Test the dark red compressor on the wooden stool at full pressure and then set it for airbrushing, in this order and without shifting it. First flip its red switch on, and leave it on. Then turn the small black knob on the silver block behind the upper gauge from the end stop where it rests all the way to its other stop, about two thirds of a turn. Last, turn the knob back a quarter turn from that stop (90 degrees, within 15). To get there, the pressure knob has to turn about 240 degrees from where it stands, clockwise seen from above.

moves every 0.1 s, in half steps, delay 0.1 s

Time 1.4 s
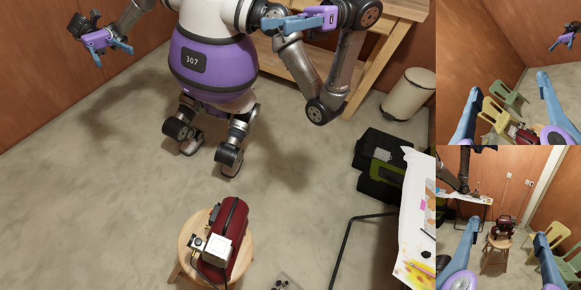C552 R425616424572508431431496428100e384656529 L532565384404508472477538590100e596640403

hold
R500506500 L500504500
R500518500e500518500 L500518500e500518500
R500532500e498536498 L500534500e502534500
R500546500e500544500 L500546498e500546500
R500552500e504546503 L500552500e495552505
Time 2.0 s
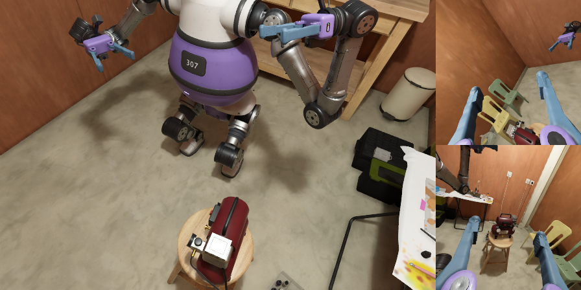C552 R425621424572508431431496428100e384660529 L532571383404508472477538590100e596644403

R500550500e504544503 L500548502e494550503
R500542500e500540500 L500542500e498542500
R500538500e500540500 L500540500e502538500
R500538500e498540498 L500538500e502538500
R500532500e496538497 L500532500e505530495
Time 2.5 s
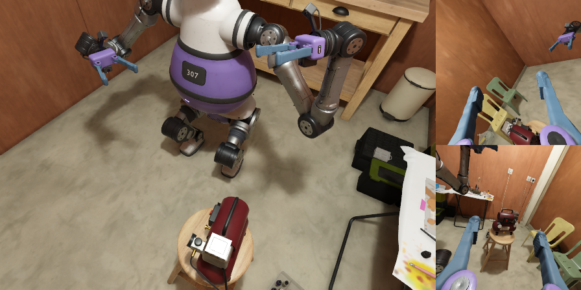C552 R425634424572508431431496428100e385672530 L532583384404508472477538590100e595657404

R500518500e493526495 L500518500e507518493
hold
R500500500 L500500500
hold
hold
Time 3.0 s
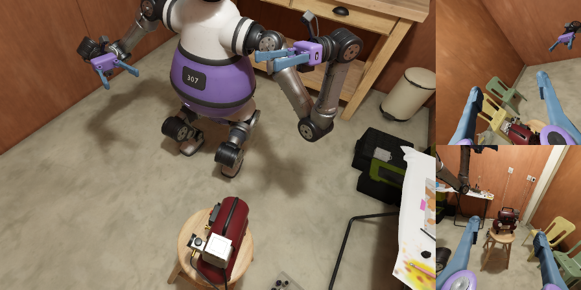C552 R425637424572508431431496428100e384677529 L532587384404508472477538590100e596661403

hold
Le513498508
Le535494524
Le549488534
Le549486538
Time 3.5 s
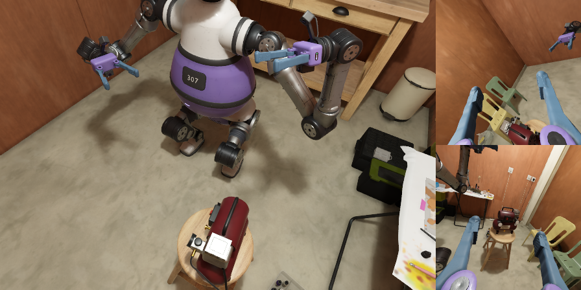C552 R425637424572508431431496428100e384678529 L532587383404508472477538590100e600661405

Le545484536
Le541482535
Le539482535
Le537480533
Le534480532
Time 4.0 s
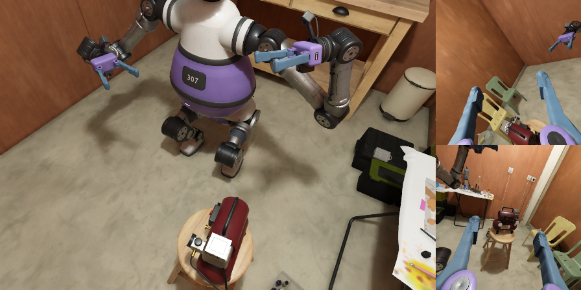C552 R425637424572508431431496428100e384677529 L532587384404508472477538590100e612656415

Le530478530
L500500500500500500460e528478529
L491512489501500504460e517492524
L474530473501500508460
L462546457503500510460
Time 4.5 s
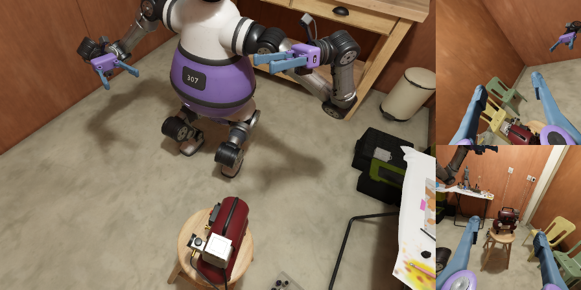C552 R425637424572508431431496428100e384678529 L529590381404506472476536590060e620652424

L452558444504498514460
L447564438504496516460
L447566438504496516477
L444568443504496518500
L442570445504494518500
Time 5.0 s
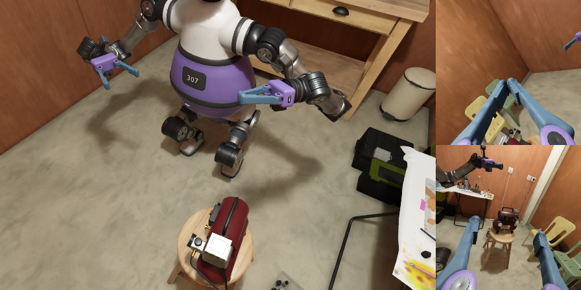C552 R425637424572508431431496428100e384678529 L517605366405494470470530591000e618656425

L439570450503494520500
L436570456501492522500
L433570462501490524500
L431568469503488526500
L432566473506484527500
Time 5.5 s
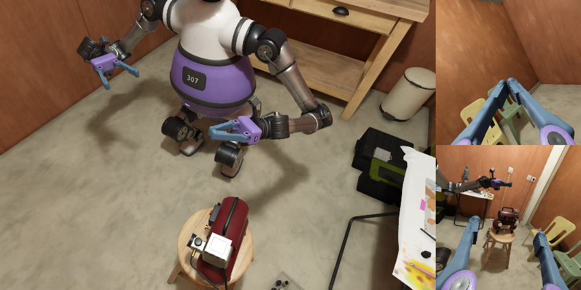C552 R425637424572508431431496428100e384678529 L499624354410475463458520588000e605670422

L436566474508478527500
L445564477511476525500
L455558478515474520500
L465556478518472516500e483502494
L473558479520470514500e501490480
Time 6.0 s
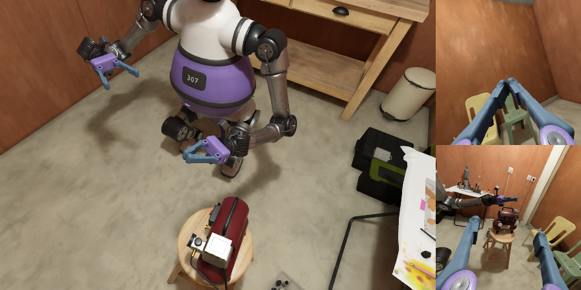C552 R425637424572508431431496428100e384678529 L484641347429461442437500578000e579691430

L481562478521470509500e488498487
L487560478523470505500e471508498
L491558477525472503500e464514505
L493556481526472501500
L496556482526472499500
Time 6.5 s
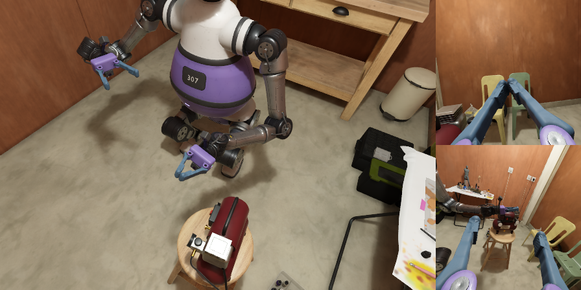C552 R425637424572508431431496428100e384678529 L479658341451472418419481555000e573692429

L498554484526472497500
L502552486526474497500
L504548485526474497500
L506546487526474497500
L509544489527474494500
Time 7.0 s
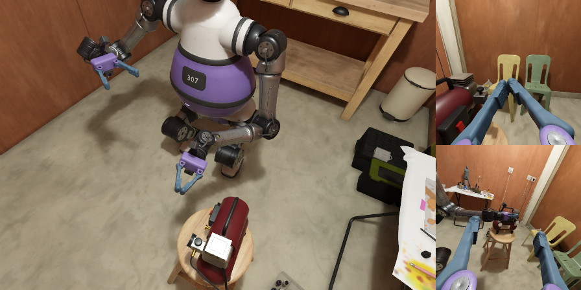C552 R425637424572508431431496428100e384678529 L480672337474496404407473526000e561695431

L511542489527472494500
L513538490526472497500
L513538492526474499500
L513534492526474499500
L515530494526472497500
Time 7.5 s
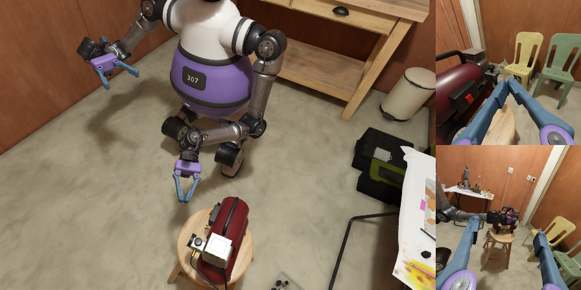C552 R425637424572508431431496428100e384678529 L483683334499521402404473495000e547696433

L515528494526472497500
L516528496526474499500
L516526498526474499500
L514526500526472499500e453480482
L512526500526472499500e462478471
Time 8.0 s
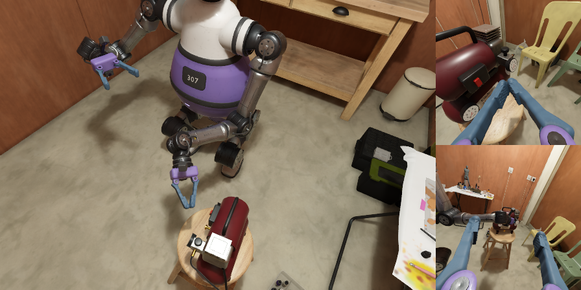C552 R425637424572508431431496428100e384678529 L487691333524544413408480465000e532693432

L512524502526472497500e467476466
L513522504526474497500e469474466
L511520507524476497500e470476474
L509516507520480495500e478478475
L507512505516486496500e487484478
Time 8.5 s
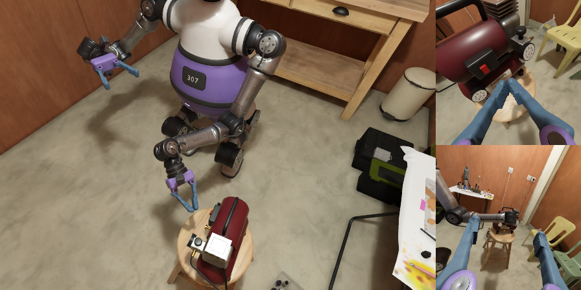C552 R425637424572508431431496428100e384678529 L490698334545561434420494440000e523686424

L506508503510490497500
L502504502506494499500
hold
hold
L521500493
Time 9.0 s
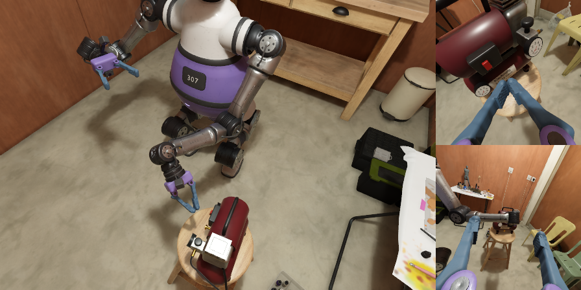C552 R425637424572508431431496428100e384678529 L491699335550564442424500435000e520684420

L541498487
L538500485
L529504488
L521506491
L515506494
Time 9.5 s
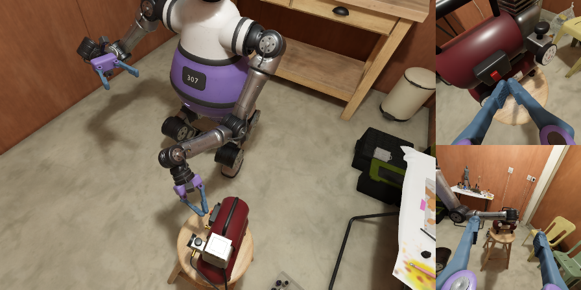C552 R425637424572508431431496428100e384678529 L500699332550565442424500435000e525685420

L513506494
L513508494
L513508494
L510504497
hold
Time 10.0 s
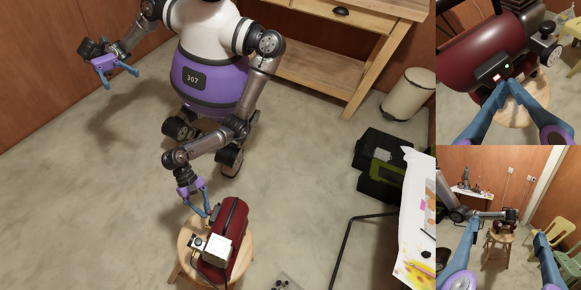C552 R425637424572508431431496428100e384678529 L501700331549565442424499435000e527686420

hold
L491494495501492504500
L475484491501484510527
L463474481500478516500
L464470470501472520500
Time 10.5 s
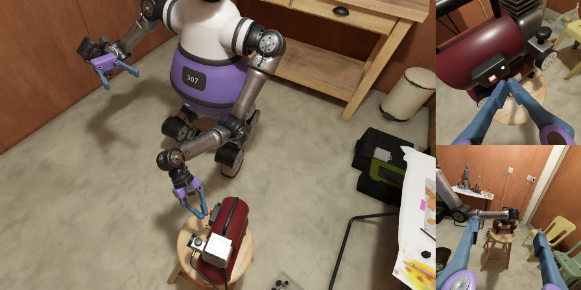C552 R425637424572508431431496428100e384678529 L498698329550567446429496429003e523683417

L468470460501470520500
L474472455501472520500
L480472452499472522500
L482474452499472522500
L487476449501472522500
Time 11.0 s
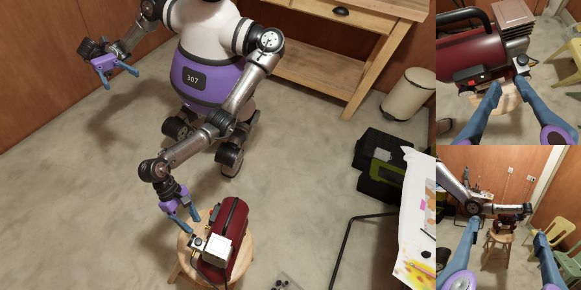C552 R425637424572508431431496428100e384678529 L491690317550577460454484412027e510665404

L493480448501472520500
L501490460500476516500
L507498473500484512500
L506502485
L501502496500498502500
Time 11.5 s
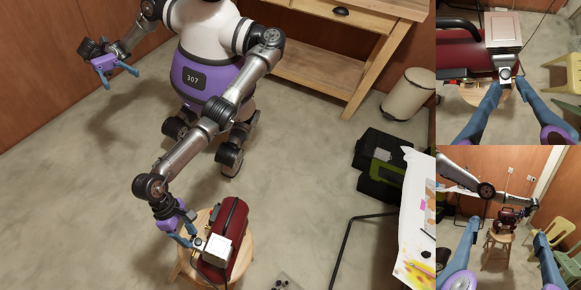C552 R425637424572508431431496428100e384678529 L490687307545584471477479405027e508640391

hold
hold
L512510496
L520520495
L516518496
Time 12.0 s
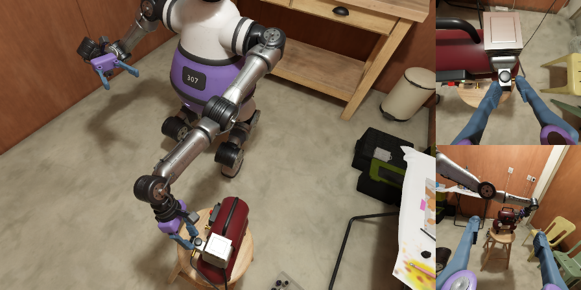C552 R425637424572508431431496428100e384678529 L492688306545585471477479405027e509640391

L508508499
hold
L500502500
hold
L500502500500502502489
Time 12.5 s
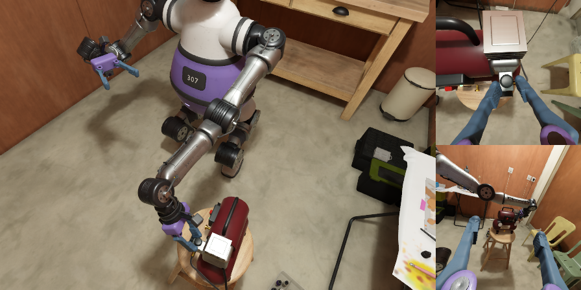C552 R425637424572508431431496428100e384678529 L493690306545585471477479405027e510642391

hold
L500502500500500500500
hold
hold
L500500498498500500492
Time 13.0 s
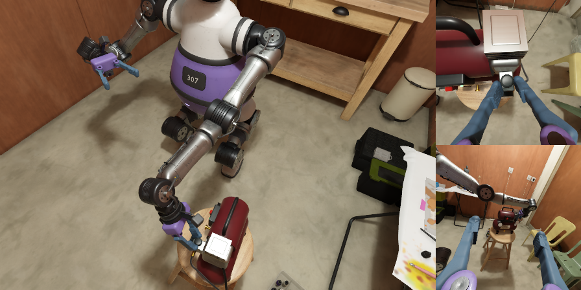C552 R425637424572508431431496428100e384678529 L494690306544585471477480405022e510643391

L500500498498508500500
L500500498500524500500
L500500500500536500500
L500500500498540500500
L500500500498540500500
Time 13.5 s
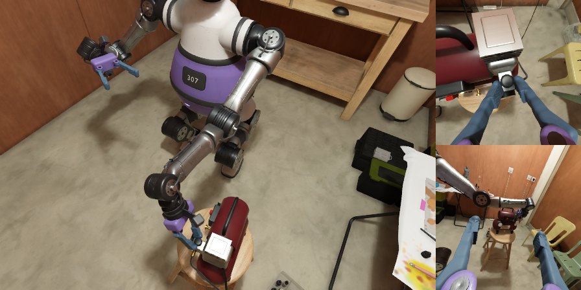C552 R425637424572508431431496428100e384678529 L494690307538585463459480411022e511653395

L500500500498540500500
L500500500498540500500
L500500500498540500500
L500500500500540500500e518532518
L500500500500540500500
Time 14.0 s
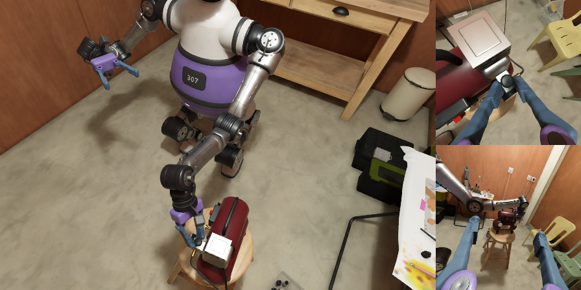C552 R425637424572508431431496428100e384678529 L494690307522585452430479432022e517667401

L500500500500538500500
L502500500498538500500
L500500498498532500500
L500500498
hold
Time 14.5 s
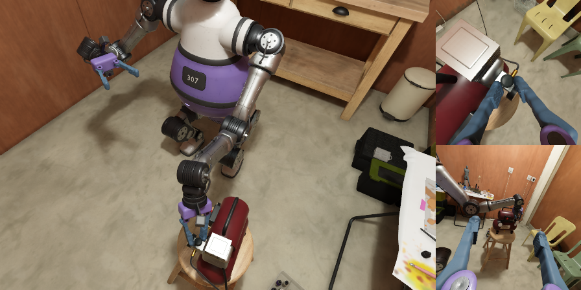C552 R425637424572508431431496428100e384678529 L494690308505585447412479458022e523673404

hold
L500500498500500500510
L500500498500500500505
hold
hold
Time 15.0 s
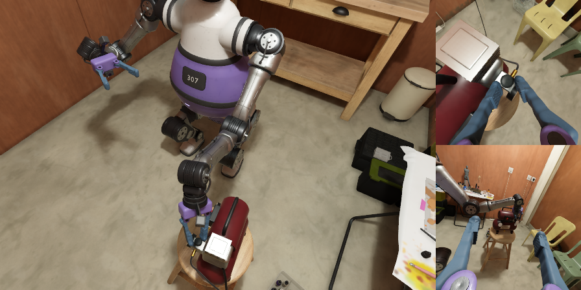C552 R425637424572508431431496428100e384678529 L494690307505585447412479458031e523673404

L500500498500492500500
L498500498500476500500
L496500501500466500500
L498500498500462500500
L500500498500460500500
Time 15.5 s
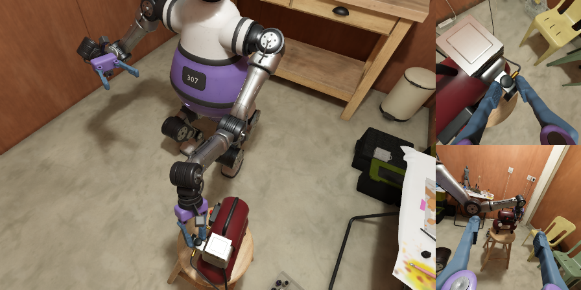C552 R425637424572508431431496428100e384678529 L494690307515585449421479442027e520671403

L498498498500462500500
L498498498500462500500
L500500498500462500500
L500500498500462500500
L498500498500462500500
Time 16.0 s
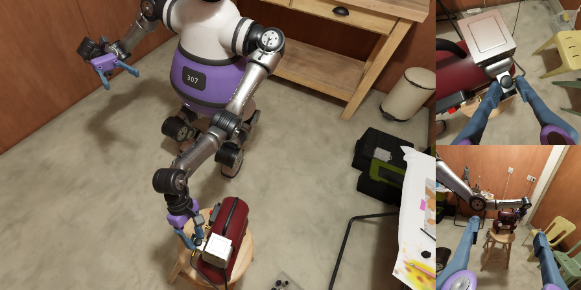C552 R425637424572508431431496428100e384678529 L494690306533585458448479417027e514661399

L498500498500462500500
L499500496500462500500
L500500498500472500500
L500502500500486500500
L500502500
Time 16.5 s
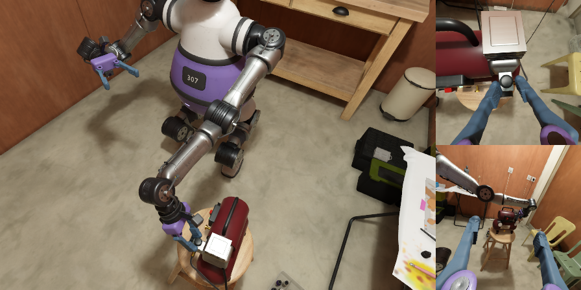C552 R425637424572508431431496428100e384678529 L494690306545585470476479405027e510644391

hold
L498502500500502500490
hold
L500502500
hold
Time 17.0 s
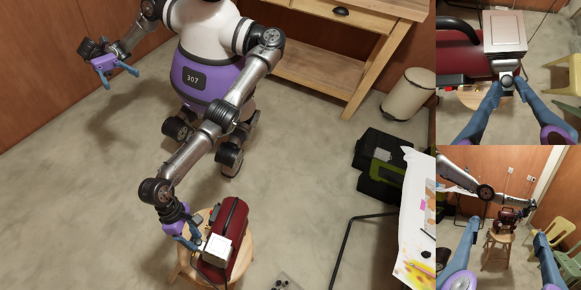C552 R425637424572508431431496428100e384678529 L493690306545585471477480405022e510643391

hold
hold
L500500498500508502493
L500500498500524502500
L500500500500536500500
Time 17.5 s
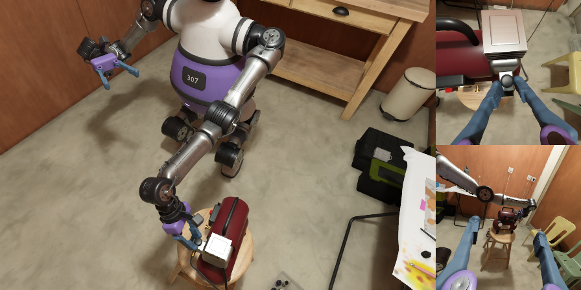C552 R425637424572508431431496428100e384678529 L493690306543585469473480406022e510645392

L500500500498540500500
L500500500498540500500
L500500500498540500500e514548526
L500500500498540498500
L500500500498540500500
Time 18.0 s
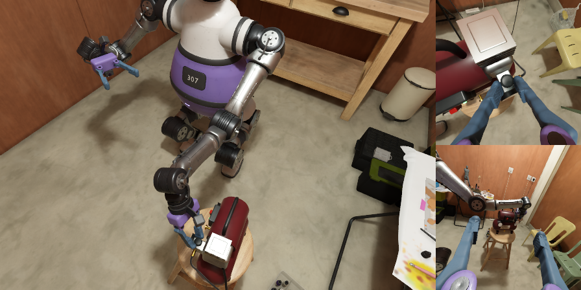C552 R425637424572508431431496428100e384678529 L494690307529585456441479422022e514662399

L502500500500540500500
L502500500500540500500
L502500500500540500504
L502500500498540500500
L500500498498530500510
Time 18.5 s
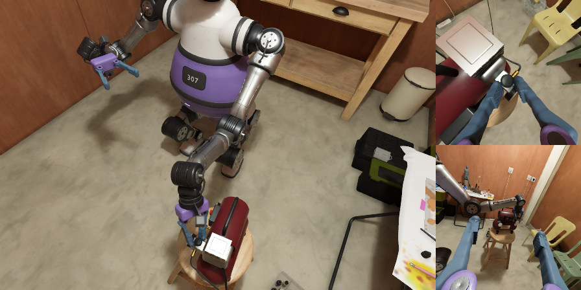C552 R425637424572508431431496428100e384678529 L494690308510585448416479449022e520671403

L500500498500514500505
hold
hold
hold
hold
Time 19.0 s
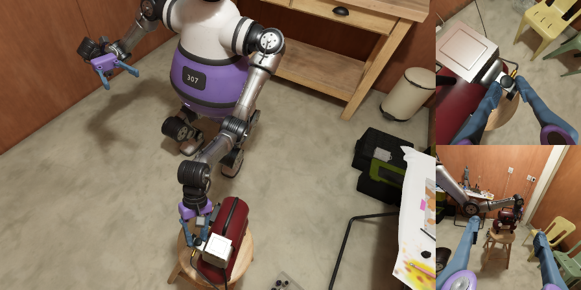C552 R425637424572508431431496428100e384677529 L494690307505585447412479458027e523673404

L500500500500492500500
L498500498500476500500
L498500498500464500500
L498500498500462500500
L498500498500462500500
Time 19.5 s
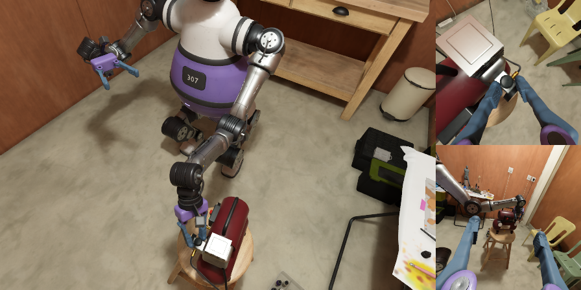C552 R425637424572508431431496428100e384677529 L494690307515585450422479441027e520670403

L498498498498462498500
L500498498500462498500
L500500498500462500500
L500500498500462502500
L498500498500462500500
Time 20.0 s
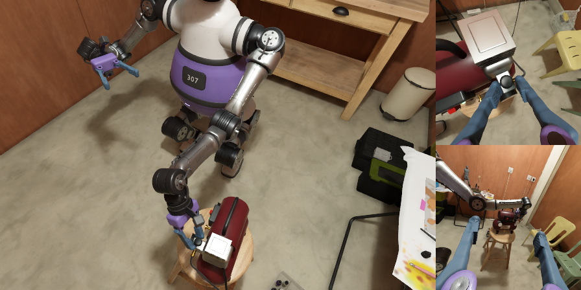C552 R425637424572508431431496428100e384677529 L494690306533585458448479417027e514661399

L498500498500462500500
L497500496500462500500
L500500498500470500500
L500502500
hold
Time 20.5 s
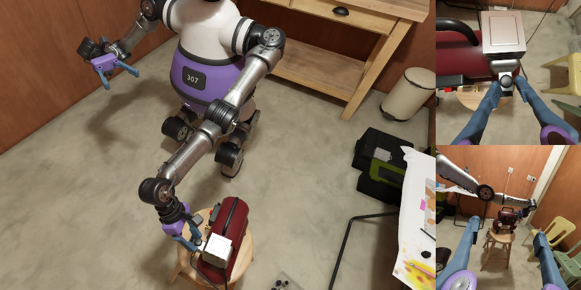C552 R425637424572508431431496428100e384677529 L494690306545584471477479405027e510644391

hold
L500502500500500502490
hold
L500502500500500500500
hold
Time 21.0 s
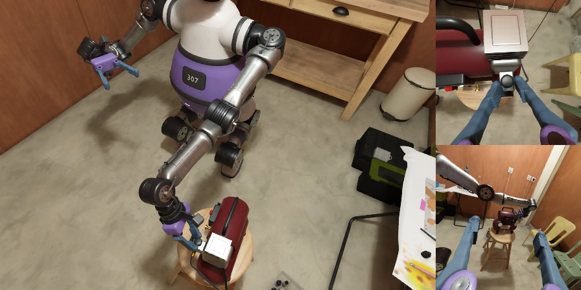C552 R425637424572508431431496428100e384677529 L494690306544585471477479405022e510643391

hold
L500500498500500500492
L500500498500510500500
L500500500500526500500
L500500500500536500500
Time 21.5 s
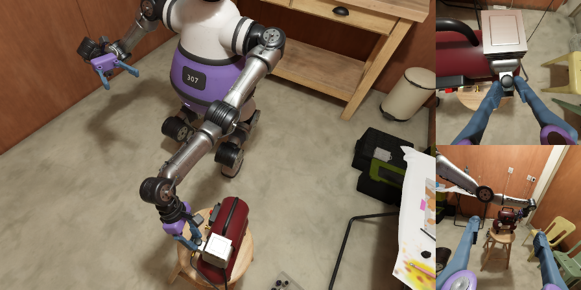C552 R425637424572508431431496428100e384677529 L494690306543585469472480406022e510645392

L500500500498538500500
L500500500498540500500
L500500500498540498500e512548527
L500500500500540498500
L500500500500540500500
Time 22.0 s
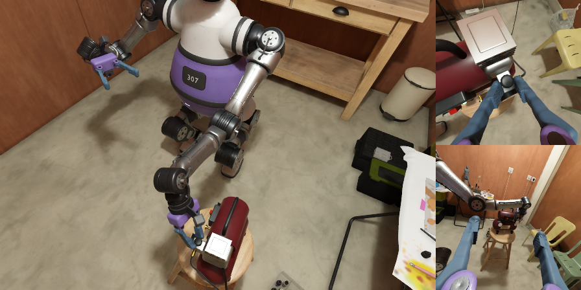C552 R425637424572508431431496428100e384677529 L494690307529585455441479422022e514662400

L500500500500540500500
L500500500500540500500
L500500500500540500500
L500500500498540500500
L500500500498530500500
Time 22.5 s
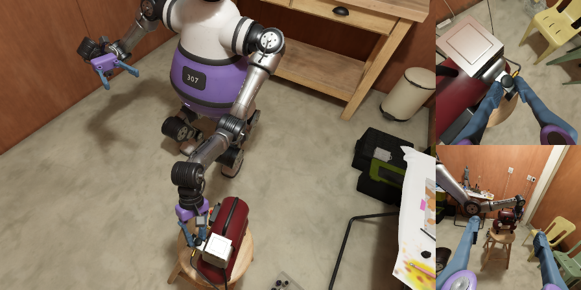C552 R425637424572508431431496428100e384677529 L494690307510585448416479449022e520671404

L500500498500514500500
hold
hold
L500500498500502500510
L500500498500502500505
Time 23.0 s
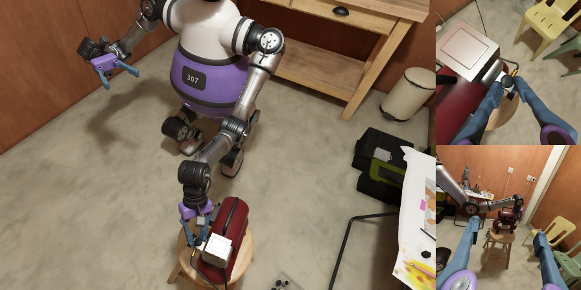C552 R425637424572508431431496428100e384677529 L494690308505585447412479458022e522673404

hold
hold
L500500500500496498500
L498500500500482500500
L498500498500470500500
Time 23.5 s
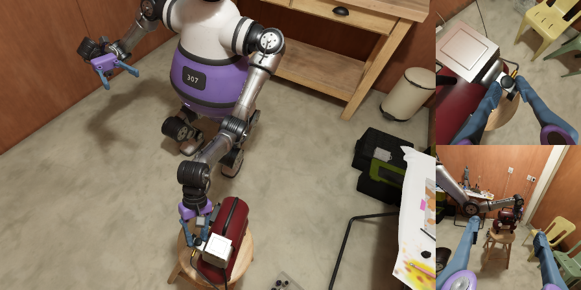C552 R425637424572508431431496428100e384677529 L494690307507585448413480456027e522673404

L498500498500464500500
L498500498500462500500
L498498498498460500500
L500498498498460500500
L500500498500462500500
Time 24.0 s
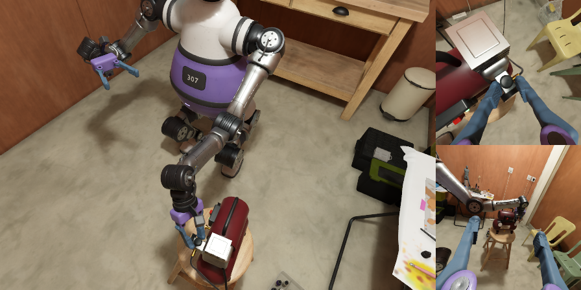C552 R425637424572508431431496428100e384677529 L494690307525585453434479428027e516666402

L498500498502462500500
L498500498500462500500
L500500498500462500500
L500500498500462500500
L499500496500466500500
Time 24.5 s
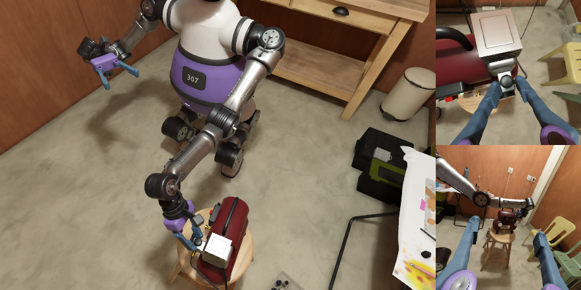C552 R425637424572508431431496428100e384677529 L494690306540585465465479409027e511654395

L498502498500478502500
hold
L500502500500500500500
L500502500500502500490
hold
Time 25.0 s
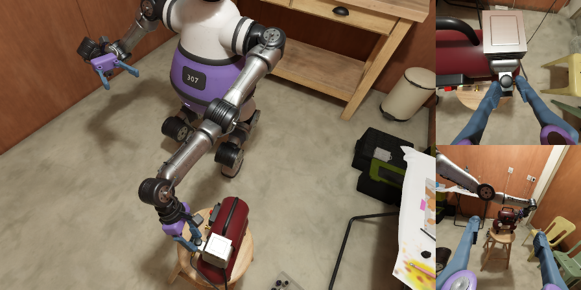C552 R425637424572508431431496428100e384677529 L493690306544585471477479405027e510643391

L500502500500500500500
hold
L500500498500504500500
L500500498500516500492
L500500500500530500500
